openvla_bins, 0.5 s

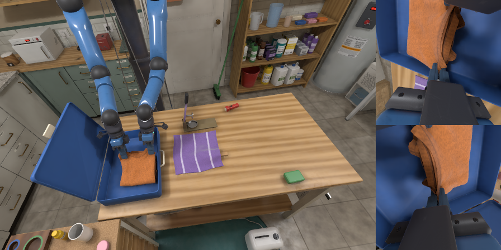R -329 159 900, 12 87 48, 10 47 -87, 8. L -192 138 904, 4 88 47, -11 -47 88, 7. Base. Camera 837, -8 -65 -75

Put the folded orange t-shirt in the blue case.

125 117 162 148 125 129 13 126 117 161 149 127 126 19 128 128 128
